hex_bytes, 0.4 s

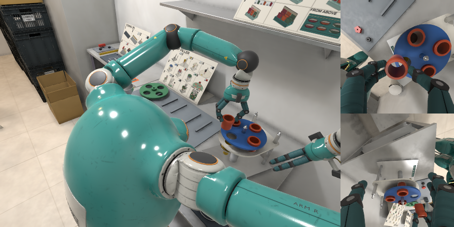R 432 496 405, -16 90 40, -93 -1 -37, 126, tips 0 -75 146, 12 74 147, -12 74 147. L 256 471 584, -1 100 0, 99 1 -11, 42, tips 0 30 145, 12 -30 147, -12 -29 146. Base. Camera 748, 3 62 79, 100 -4 0

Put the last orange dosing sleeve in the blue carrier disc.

80080080080080080000080080080080080080080080080074392691D7FE80D830C7E800800800800800800800800800800800800
